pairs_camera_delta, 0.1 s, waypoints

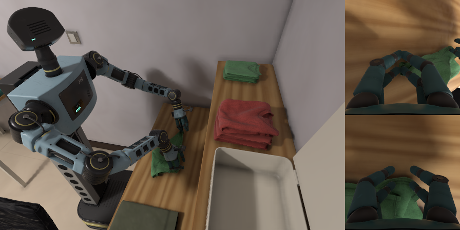R 38 256 1012, 47 70 54, -18 67 -72, 28, tips 19 -22 131, 19 22 131, -19 22 131, -19 -23 131. L 72 89 1191, 27 95 15, -33 24 -91, 0, tips 19 3 131, 19 -6 133, -19 -12 130, -19 2 131. Base. Camera 921, -5 -74 -67

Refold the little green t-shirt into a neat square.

R: position x=+1 y=+15 z=+14 rotation rx=+0.1 ry=-0.5 rz=+0.0 grip=-1 index index_x=+0 index_y=+0 index_z=+0 middle middle_x=+0 middle_y=+0 middle_z=+0 ring ring_x=+0 ring_y=+1 ring_z=+0 | L: position x=+0 y=+0 z=-1 rotation rx=+0.4 ry=+0.2 rz=-0.5 thumb thumb_x=+0 thumb_y=-27 thumb_z=-18 index index_x=+0 index_y=+42 index_z=-34 middle middle_x=+0 middle_y=+36 middle_z=-25 ring ring_x=+0 ring_y=-36 ring_z=-30 | base forward=+0 left=+0 turn_left=+0.0
